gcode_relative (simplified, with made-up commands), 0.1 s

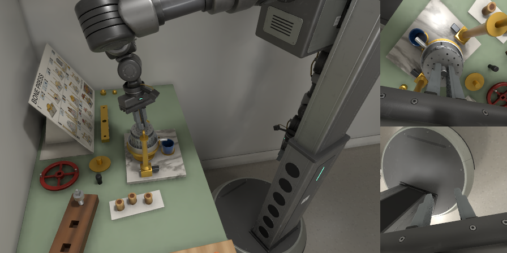R 83 -173 523, 3 24 -97, 47 -86 -19, 40. L 262 507 926, -21 -2 -98, -11 99 0, 11. Base. Camera -405 830 1572, 58 -47 -66, -59 -81 6

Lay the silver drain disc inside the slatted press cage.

T2 G91 G1 X-0.1 Y-0.1 Z-1.9 A0.0 B0.0 C0.0 S0.1
